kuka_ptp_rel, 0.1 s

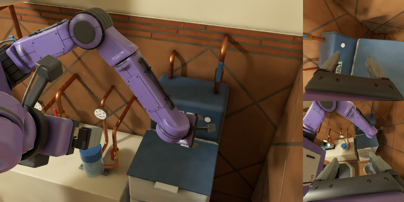R joints 124 46 86 101 125 80 -60, 429 -26 1192, -8 74 -67, 100 7 -5, 94. L joints 123 8 7 85 79 62 37, 612 397 856, 26 70 -66, 1 -69 -72, 80. Torso joints 691. Camera 668 -326 1531, -23 76 -61, 96 29 1

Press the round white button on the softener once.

R: PTP_REL {A1 -0.02, A2 -0.11, A3 -0.01, A4 -0.08, A5 -0.01, A6 -0.02, A7 0.01}
L: PTP_REL {A1 0.02, A2 0.06, A3 0.01, A4 0.04, A5 -0.03, A6 -0.01, A7 0.00}
